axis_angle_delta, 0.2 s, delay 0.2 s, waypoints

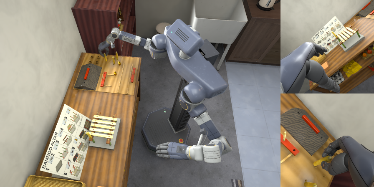R 393 -581 167, 0 -1 -100, 97 -25 0, 9, tips 15 34 124, 24 57 125, 7 58 125, -10 41 58, -22 41 52. L 313 408 395, 19 -15 -97, -77 60 -24, 96, tips 15 12 123, 21 -106 124, 4 -106 125, -13 -107 122, -28 -104 102. Base. Camera 550 594 1374, -20 -49 -85, -92 38 0

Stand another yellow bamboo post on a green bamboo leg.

right position: 2.9 9.6 2.0; rotation: 0.95 0.21 0.24 0.8; gripper: 0.0; thumb: 0.0 0.9 -0.2; index: -0.1 -0.3 -0.1; middle: -0.1 -0.5 -0.2; ring: -0.1 0.1 0.0; little: 0.0 0.1 -0.1
left position: 0.0 0.0 0.0; rotation: 0.88 -0.48 0.04 0.6
base: 0.0 0.0 0.0
